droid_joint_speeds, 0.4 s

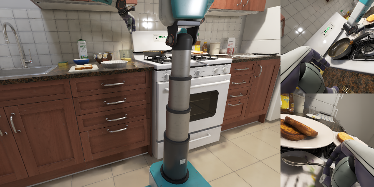R joints 64 28 -94 43 36 -84 149, 618 -429 948, 30 -28 -91, -34 -92 18, 0, tips 19 38 103, 20 54 104, 6 33 80, -8 29 72, -17 30 63. L joints 73 72 -85 136 44 -37 42, 429 131 1168, 24 -20 -95, -73 61 -31, 50, tips 15 -15 122, 21 -80 123, 4 -80 122, -12 -81 119, -28 -82 106. Torso joints 592. Camera -665 468 1075, 89 -31 -32, -34 -94 -3

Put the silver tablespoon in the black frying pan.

[0.11, 0.09, 0.03, 0.31, 0.01, -0.25, 0.04, 1.00, 0.000, 0.000, 0.000, 0.000, 0.000, 0.000, 0.000, 0.000, -0.007, 0.000, -0.002, -0.007, -0.001, 0.003, 0.000, 0.00, 0.00, 0.00, 0.00, 0.00, 0.00, 0.00, 0.45, 0.000, 0.000, 0.000, 0.000, 0.000, 0.000, 0.000, 0.000, 0.000, 0.000, 0.000, 0.000, 0.000, 0.000, 0.000, 0.000]
